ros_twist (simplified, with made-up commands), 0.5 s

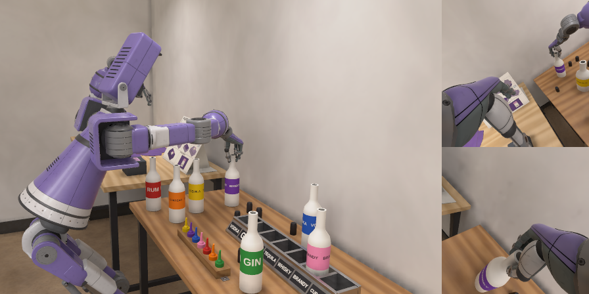R 668 129 230, 0 0 -100, 97 25 0, 21, tips 15 27 124, 24 63 126, 6 63 125, -10 40 65. L 313 475 467, 0 0 -100, -100 0 0, 96, tips 15 12 123, 23 -106 124, 6 -106 125, -10 -40 66. Base. Camera -217 -1514 703, 44 87 -22, 90 -44 2

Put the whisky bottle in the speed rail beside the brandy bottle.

right_twist: {linear: {x: 0.000, y: 0.000, z: 0.020}, angular: {x: 0.00, y: 0.00, z: 0.00}}
right_gripper: {position: 0.005}
right_thumb: {thumb_x: 0.000, thumb_y: 0.000, thumb_z: 0.000}
right_index: {index_x: 0.001, index_y: -0.002, index_z: -0.003}
right_middle: {middle_x: 0.001, middle_y: -0.003, middle_z: -0.001}
right_ring: {ring_x: 0.000, ring_y: 0.000, ring_z: -0.008}
left_twist: {linear: {x: 0.000, y: 0.000, z: 0.000}, angular: {x: 0.00, y: 0.00, z: 0.00}}
left_gripper: {position: 0.096}
left_thumb: {thumb_x: 0.000, thumb_y: 0.000, thumb_z: 0.000}
left_index: {index_x: 0.000, index_y: 0.000, index_z: 0.000}
left_middle: {middle_x: 0.000, middle_y: 0.000, middle_z: 0.000}
left_ring: {ring_x: 0.000, ring_y: 0.000, ring_z: 0.000}
cmd_vel: {linear: {x: 0.000, y: 0.000}, angular: {z: 0.000}}
